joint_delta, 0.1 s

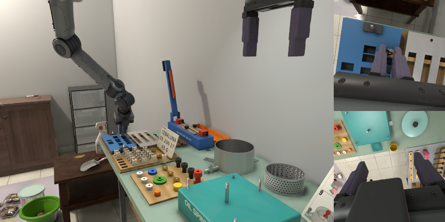R joints -27 118 4 127 -55 5 137, 339 -412 460, 0 0 -100, 0 -100 0, 94. L joints -4 41 -39 72 -14 -62 -36, 277 482 60, 0 50 -87, 100 0 0, 16. Torso joints 733. Base. Camera -26 -740 455, 41 88 -23, 90 -43 -2

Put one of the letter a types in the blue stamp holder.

L500500500500500500500511 B500500500
